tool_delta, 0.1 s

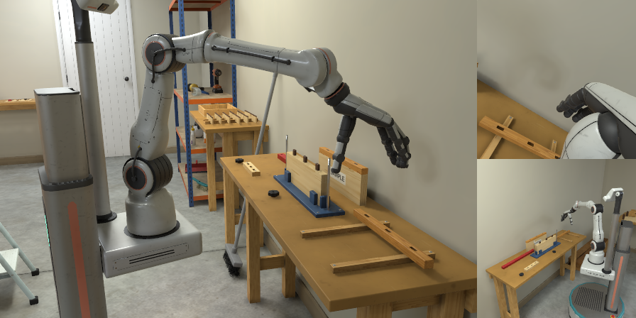R 327 283 1038, 7 100 -1, 99 -7 12, 136, tips 21 -16 175, 30 148 177, 6 149 178, -18 147 173, -39 140 149. Base. Camera 511, -1 25 97, 100 2 0

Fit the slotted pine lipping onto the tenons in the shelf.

R500504502500500499490t500513502i500492501m500491500r500493499l500489505 B500500500
